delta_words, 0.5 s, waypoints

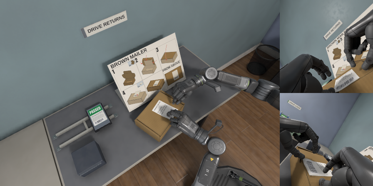R 128 734 433, -53 76 -39, -72 -64 -27, 5, tips 15 32 124, 15 61 125, 6 43 74, -10 40 66, -22 39 60. L 96 724 345, -64 58 51, 45 82 -36, 25, tips 15 -26 125, 23 -66 125, 6 -67 125, -10 -40 66, -21 -39 59. Base. Camera 1644, -7 82 56, 100 8 0

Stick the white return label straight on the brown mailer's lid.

R down 4 tipaway 0 open 11t498489502i500501500m500500500r499500500l500500501 L left 2 up 5 away 1 tipaway 0 close 15t500493499m500499499r500500500l500500500 B500500500
